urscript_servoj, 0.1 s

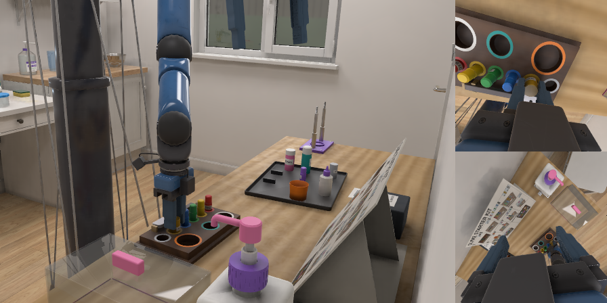R joints -11 60 58 0 -109 33, 731 -84 484, 15 3 -99, -36 -93 -8, 94. L joints -36 20 52 0 -72 56, 441 -50 52, 0 0 -100, 34 -94 0, 26. Torso joints 845. Base. Camera 1193 -606 517, -69 66 -30, 68 73 4
servoj([-0.1991, 1.0448, 1.0117, 0.0017, -1.9027, 0.5735]) # right
rq_move(0) # right
servoj([-0.6366, 0.3488, 0.9012, -0.0018, -1.2516, 0.9812]) # left
rq_move(185) # left
set_torso([0.845])
set_base([0.000, 0.000, 0.0000])

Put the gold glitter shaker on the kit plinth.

servoj([-0.1989, 1.0459, 1.0092, 0.0020, -1.9015, 0.5735]) # right
servoj([-0.6359, 0.3533, 0.8903, -0.0013, -1.2467, 0.9803]) # left
rq_move(145) # left
set_base([0.000, 0.000, 0.0001])
